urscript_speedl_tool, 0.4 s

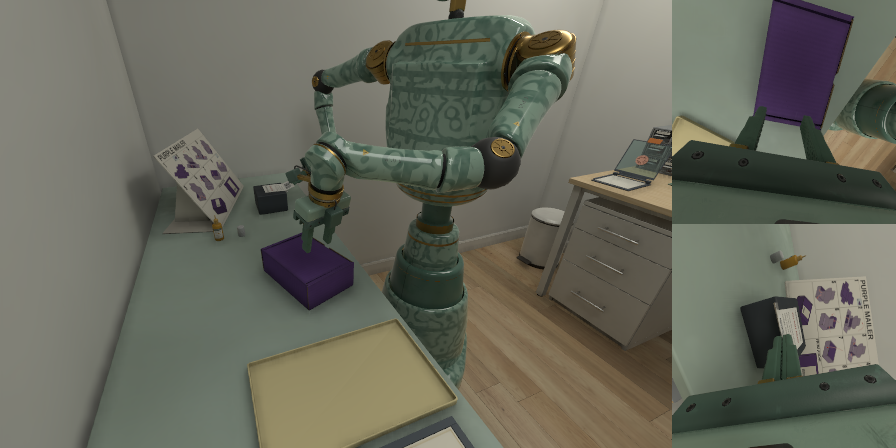R -173 425 1172, -77 33 -55, -32 -94 -12, 0. L -45 360 605, -16 97 20, 76 -1 65, 47. Base. Camera 1314, 0 46 89, 100 1 0

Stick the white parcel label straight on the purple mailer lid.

speedl(in_tool([0.023, 0.046, -0.090, 0.00, 0.00, 0.00]), a=5) # right
rq_move(255) # right
speedl(in_tool([0.000, 0.000, 0.000, 0.00, 0.00, 0.00]), a=5) # left
rq_move(146) # left
set_base([0.000, 0.000, 0.000])
